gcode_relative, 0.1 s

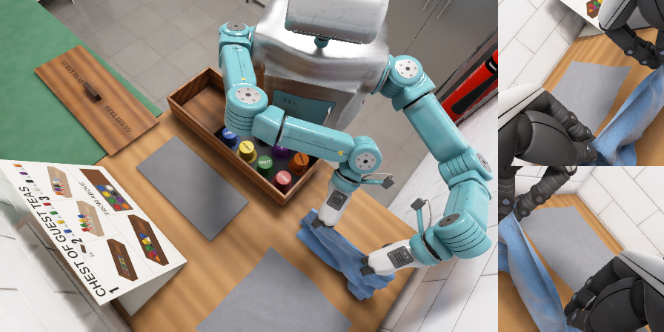R 532 120 114, 0 0 -100, 95 -32 0, 0, tips 14 43 123, 21 50 125, 2 48 124. L 615 239 129, 0 0 -100, -62 79 0, 0, tips 15 -42 125, 23 -51 126, 5 -50 125. Base. Camera 775 -49 844, -43 -8 -90, -25 97 3

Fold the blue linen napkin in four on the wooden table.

T1 G91 G1 X-4.4 Y2.3 Z-4.3 A-0.1 B0.1 C0.3 S0.0
T2 G91 G1 X-5.5 Y3.0 Z-5.3 A0.0 B0.0 C0.0 S0.1
